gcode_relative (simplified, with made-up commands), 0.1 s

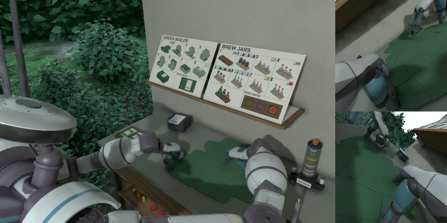R 917 -224 25, 24 6 -97, 28 95 13, 119, tips 20 -14 152, 30 130 154, 6 130 155. L 788 76 2, 14 -1 -99, -98 11 -14, 26, tips 23 -26 133, 25 -90 135, 8 -54 93. Camera -79 -652 918, 67 58 -46, 63 -77 -7

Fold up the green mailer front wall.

T1 G91 G1 X-9.8 Y6.0 Z-0.3 A0.0 B0.0 C0.0 S118.8
T1 M100 (thumb) 1.0 0.1 0.6
T2 G91 G1 X-7.0 Y6.9 Z0.1 A0.0 B0.0 C0.0 S26.7
